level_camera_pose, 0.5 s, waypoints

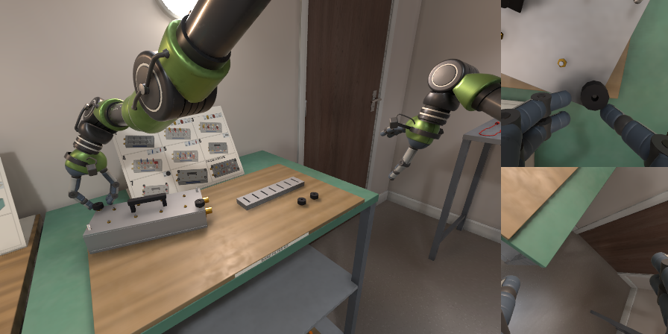R 402 258 672, -20 74 65, 20 -62 76, 126, tips 0 -75 146, 12 74 147, -12 74 147. L -437 316 579, 0 100 0, -81 0 -59, 29, tips 0 25 146, 12 -22 146, -12 -21 147. Base. Camera 404, -2 38 92, 100 6 0
R600564418480574565520438576126t500500500i500500500m500500500 L391579395500600500419500441029t500500500i500500500m500500500 B500500500

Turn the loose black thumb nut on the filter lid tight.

R601564418 L392579384500600500419500441026t500498499 B500500499
